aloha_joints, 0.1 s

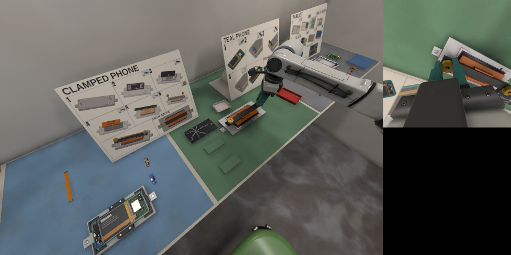R joints 91 71 -93 102 71 -92 153, 700 -390 59, 0 0 -100, -61 79 0, 25. Torso joints 409. Base. Head -35 55. Camera 501 154 517, 47 -33 -82, -57 -82 0
[1.595, 1.244, -1.615, 1.776, 1.242, -1.599, 2.667, 0.27, 0.409, 0.000, 0.000, 0.000, -0.611, 0.961]

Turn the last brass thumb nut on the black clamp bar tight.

[1.594, 1.237, -1.608, 1.773, 1.237, -1.606, 2.720, 0.00, 0.409, 0.000, 0.000, 0.000, -0.611, 0.961]
